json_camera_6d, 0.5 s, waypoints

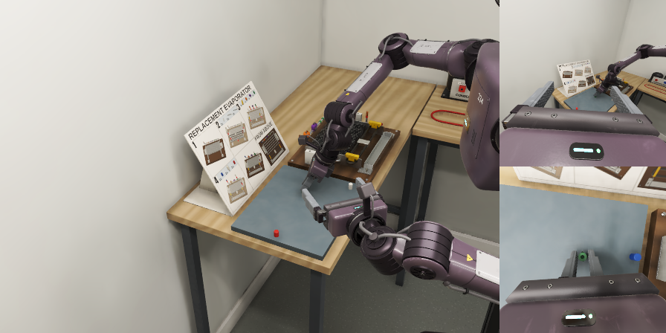R 180 61 1678, -40 69 61, 26 -55 79, 20. L 173 48 1064, -29 -46 84, 96 -19 23, 110. Base. Camera 1045, -5 -83 -56
{"right": {"position": [0.180, 0.061, 1.678], "rotation": [-0.882, -0.470, -0.043, 0.255, -0.551, 0.794], "gripper": 0.020}, "left": {"position": [0.173, 0.048, 1.064], "rotation": [-0.050, -0.866, -0.497, 0.956, -0.186, 0.228], "gripper": 0.110}, "base": [0.000, 0.000, 0.000]}

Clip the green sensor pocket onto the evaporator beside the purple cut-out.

{"right": {"position": [0.180, 0.050, 1.674], "rotation": [-0.882, -0.469, -0.035, 0.263, -0.553, 0.791], "gripper": 0.000}, "left": {"position": [0.172, 0.048, 1.064], "rotation": [-0.049, -0.866, -0.497, 0.956, -0.185, 0.229], "gripper": 0.110}, "base": [0.000, 0.000, 0.000]}
